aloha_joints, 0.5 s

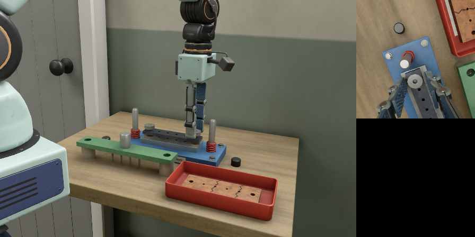R joints 6 28 -2 111 0 40 69, 482 -59 84, 0 -1 -100, -97 -24 0, 39. Torso joints 382. Base. Camera -134 -499 355, 74 59 -31, 63 -77 3
[0.099, 0.495, -0.030, 1.938, 0.007, 0.704, 1.200, 0.28, 0.382, 0.000, 0.000, 0.000]

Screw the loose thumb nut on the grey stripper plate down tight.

[0.344, 0.503, 0.252, 1.945, -0.185, 0.711, 0.283, 0.00, 0.382, 0.000, 0.000, 0.000]
